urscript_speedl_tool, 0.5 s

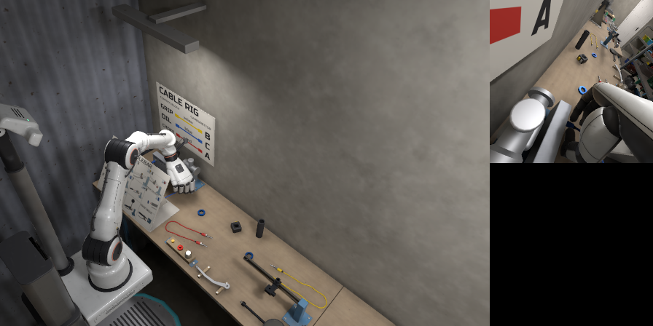R -212 1397 1300, -8 99 13, 67 15 -73, 6, tips 24 47 154, 25 87 157, 9 62 105, -14 57 94, -30 55 84. Base. Camera 1439, 5 68 74, 100 -8 0

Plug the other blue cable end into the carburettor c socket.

speedl(in_tool([-0.006, 0.001, -0.002, 0.00, -0.01, -0.05]), a=5)
rq_move(250)
set_thumb([0.000, 0.007, -0.001])
set_index([0.000, -0.008, -0.002])
set_middle([0.000, -0.001, -0.003])
set_ring([-0.001, 0.000, 0.001])
set_little([-0.001, 0.000, -0.003])
set_base([0.000, 0.000, 0.000])
